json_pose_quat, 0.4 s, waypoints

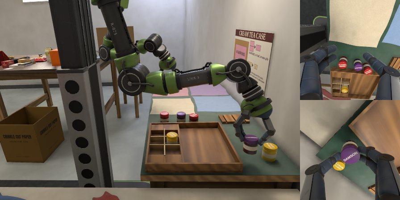R 576 -337 103, 0 0 -100, -79 61 0, 36, tips 0 -27 145, 12 26 147, -12 25 147. L 310 119 162, 0 0 -100, 100 3 0, 61, tips 0 40 145, 12 -39 146, -12 -39 146. Base. Camera 279 -957 487, -6 93 -35, 100 5 -5
{"right": {"position": [0.576, -0.337, 0.103], "rotation": [0.002, -0.441, 0.897, -0.001], "gripper": 0.036, "thumb": [0.000, -0.027, 0.145], "index": [0.012, 0.026, 0.147], "middle": [-0.012, 0.025, 0.147]}, "left": {"position": [0.310, 0.119, 0.162], "rotation": [0.000, 0.698, 0.716, -0.002], "gripper": 0.061, "thumb": [0.000, 0.040, 0.145], "index": [0.012, -0.039, 0.146], "middle": [-0.012, -0.039, 0.146]}, "base": [0.000, 0.000, 0.000]}

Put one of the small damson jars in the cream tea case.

{"right": {"position": [0.429, -0.312, 0.120], "rotation": [0.001, -0.441, 0.897, -0.001], "gripper": 0.021, "thumb": [0.000, -0.016, 0.141], "index": [0.012, 0.015, 0.144], "middle": [-0.012, 0.016, 0.144]}}
